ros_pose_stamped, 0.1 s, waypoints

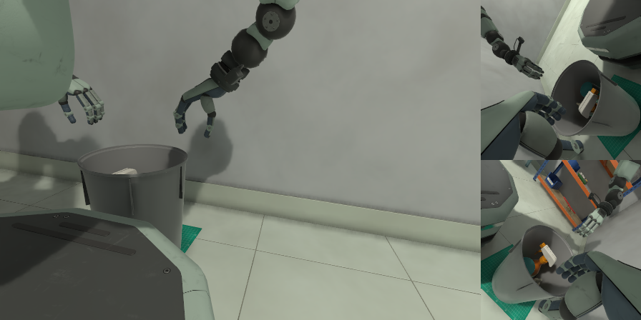R 447 -58 350, 0 7 -100, 0 100 7, 47, tips 13 11 104, 17 69 105, 3 72 105, -11 75 102. L 444 237 348, 16 -8 -98, 1 100 -7, 45, tips 13 -10 104, 18 -68 105, 4 -68 105, -11 -69 102. Camera -38 -274 457, 93 21 -31, 24 -97 6
right_pose: {position: {x: 0.4466, y: -0.0581, z: 0.3498}, orientation: {x: -0.002, y: 0.999, z: 0.033, w: 0.001}}
right_gripper: {position: 0.0471}
right_thumb: {thumb_x: 0.0126, thumb_y: 0.0108, thumb_z: 0.1042}
right_index: {index_x: 0.0174, index_y: 0.0689, index_z: 0.1053}
right_middle: {middle_x: 0.0031, middle_y: 0.0720, middle_z: 0.1049}
right_ring: {ring_x: -0.0107, ring_y: 0.0746, ring_z: 0.1019}
left_pose: {position: {x: 0.4444, y: 0.2366, z: 0.3483}, orientation: {x: 0.004, y: 0.996, z: -0.037, w: 0.082}}
left_gripper: {position: 0.0450}
left_thumb: {thumb_x: 0.0127, thumb_y: -0.0102, thumb_z: 0.1044}
left_index: {index_x: 0.0180, index_y: -0.0677, index_z: 0.1052}
left_middle: {middle_x: 0.0035, middle_y: -0.0678, middle_z: 0.1051}
left_ring: {ring_x: -0.0109, ring_y: -0.0689, ring_z: 0.1020}

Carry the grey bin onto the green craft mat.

right_pose: {position: {x: 0.4471, y: -0.0625, z: 0.3544}, orientation: {x: 0.004, y: 0.999, z: 0.035, w: -0.001}}
right_gripper: {position: 0.0500}
right_thumb: {thumb_x: 0.0127, thumb_y: 0.0093, thumb_z: 0.1042}
right_index: {index_x: 0.0173, index_y: 0.0697, index_z: 0.1054}
right_middle: {middle_x: 0.0032, middle_y: 0.0729, middle_z: 0.1049}
right_ring: {ring_x: -0.0107, ring_y: 0.0743, ring_z: 0.1023}
left_pose: {position: {x: 0.4448, y: 0.2409, z: 0.3541}, orientation: {x: 0.005, y: 0.996, z: -0.035, w: 0.082}}
left_gripper: {position: 0.0495}
left_thumb: {thumb_x: 0.0128, thumb_y: -0.0085, thumb_z: 0.1042}
left_index: {index_x: 0.0179, index_y: -0.0697, index_z: 0.1050}
left_middle: {middle_x: 0.0036, middle_y: -0.0702, middle_z: 0.1051}
left_ring: {ring_x: -0.0109, ring_y: -0.0709, ring_z: 0.1020}
